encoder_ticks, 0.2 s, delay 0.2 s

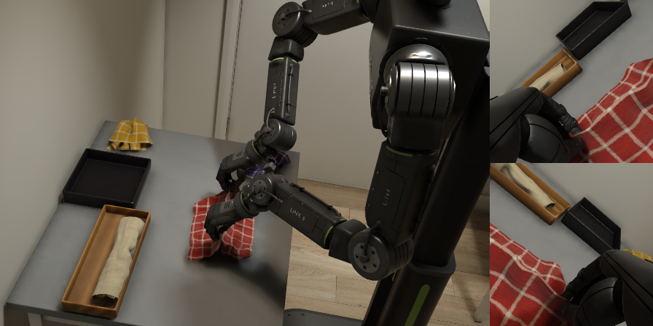R joints 54 28 -121 99 -1 -63 119, 385 -78 68, 0 8 -100, 100 1 0, 0, tips 13 36 102, 17 48 104, 3 48 104, -11 45 103, -23 46 92. L joints -6 16 -39 99 -17 -55 51, 383 75 68, 0 -6 -100, -100 -2 0, 0, tips 14 -38 102, 18 -48 105, 3 -46 104, -11 -43 102, -23 -45 91. Torso joints 923. Base. Camera 286 1093 1111, 5 -78 -63, -98 -15 11
2663,2371,675,3177,2035,1329,3405,0,13,36,102,17,48,104,3,48,104,-11,45,103,-23,46,92,1980,2232,1606,3174,1852,1419,2634,0,14,-38,102,18,-48,105,3,-46,104,-11,-43,102,-23,-45,91,923,0,0,2048

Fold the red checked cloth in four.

2729,2423,694,3282,2094,1296,3355,0,15,50,96,17,39,101,4,46,103,-11,46,102,-23,46,92,2007,2238,1614,3269,1907,1312,2582,0,15,-50,96,17,-37,101,3,-44,103,-11,-43,102,-23,-45,91,922,0,0,2048
